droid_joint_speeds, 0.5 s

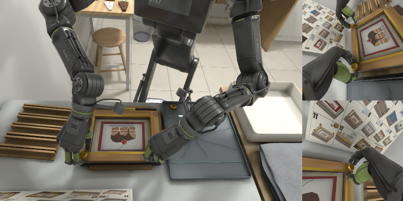R joints 72 17 -92 71 42 -59 67, 618 -51 857, 0 0 -100, 100 3 0, 32, tips 15 22 124, 24 70 125, 6 70 125, -10 40 62, -22 40 55. L joints 31 30 -30 94 52 -71 -17, 519 161 859, 0 0 -100, -69 72 0, 31, tips 15 -24 124, 24 -70 126, 6 -69 125, -10 -40 62, -22 -40 55. Torso joints 458. Base. Camera 828 210 1452, -64 -20 -75, -39 92 9

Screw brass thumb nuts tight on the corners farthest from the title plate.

[0.05, 0.10, -0.03, -0.28, 1.27, 0.62, -2.15, 0.68, 0.000, 0.003, 0.000, 0.000, 0.000, 0.000, 0.000, 0.000, 0.000, 0.000, -0.001, 0.003, -0.001, 0.000, 0.006, -0.20, -0.26, 0.04, 0.31, -1.14, -0.31, 1.40, 0.68, 0.000, 0.000, 0.000, 0.000, 0.000, 0.000, 0.000, -0.003, 0.002, 0.001, 0.001, 0.005, 0.001, 0.003, 0.005, -0.002, 0.000, 0.000, 0.000]
